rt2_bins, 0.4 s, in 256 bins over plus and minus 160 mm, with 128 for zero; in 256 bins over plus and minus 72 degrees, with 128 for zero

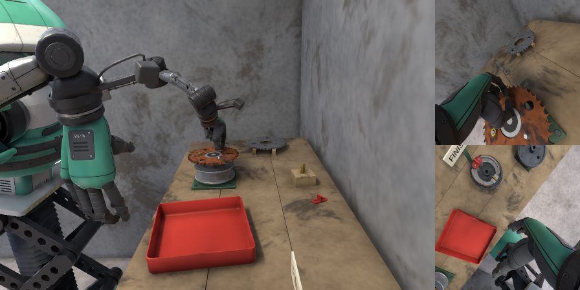R 451 -336 1045, 1 74 -67, -1 -67 -74, 96, tips 15 -12 123, 21 106 124, 4 106 125, -13 107 122, -28 104 102. L 566 170 912, 1 -1 -100, -14 -99 1, 2, tips 18 -34 106, 20 -58 108, 7 -45 63, -10 -43 56, -22 -42 51. Base. Camera 654 -776 1249, -10 94 -32, 99 8 -7

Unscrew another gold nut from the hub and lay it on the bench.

0 128 128 128 128 128 128 0 128 128 128 128 128 128 128 128 128 128 128 128 128 128 128 128 128 129 128 127 164 255 128 128 128 128 128 128 128 128 128 128 128 128 128 128 128 128 128 128
